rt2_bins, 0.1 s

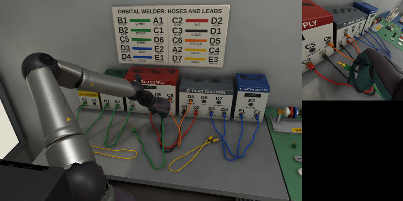R 640 -71 116, 35 14 -93, 37 -93 0, 0, tips 18 35 107, 19 53 108, 6 44 64, -10 42 57, -22 41 52. Base. Camera -269 -260 761, 83 21 -53, 21 -98 -5

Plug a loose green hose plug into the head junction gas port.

0 132 108 128 127 129 118 255 128 128 128 128 128 128 128 128 128 128 128 128 128 128 128 128 128 128
